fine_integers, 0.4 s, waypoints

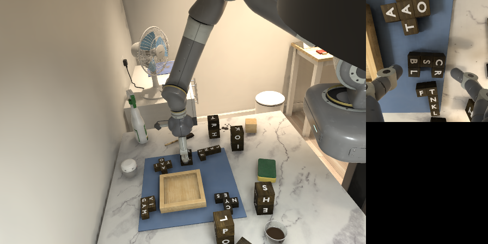R 586 -106 63, 0 -2 -100, 21 -98 2, 87, tips 0 -56 176, 30 125 157, 0 54 178, -30 125 157. Camera 367 671 721, 22 -81 -54, -98 -18 -12
58606,-10606,6329,31012,3353,3,8665,0,-5619,17575,3035,12485,15667,0,5376,17792,-3034,12471,15679

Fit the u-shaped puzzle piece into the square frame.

58653,-10507,4027,31011,3362,13,8743,0,-5671,17582,3034,12452,15721,0,5366,17797,-3034,12488,15661
